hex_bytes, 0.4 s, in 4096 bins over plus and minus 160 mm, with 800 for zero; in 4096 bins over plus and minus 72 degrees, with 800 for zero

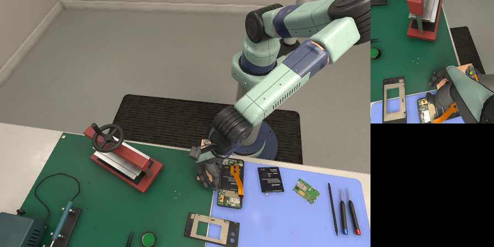R 14 705 237, 12 79 -61, -59 55 59, 19, tips 15 32 124, 24 62 125, 6 71 128, -10 40 66, -21 39 60. Camera 742, -8 83 55, 100 9 0

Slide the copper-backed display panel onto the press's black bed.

6659825369138179B7D2F8008008008008008008027987E3800800800800800800
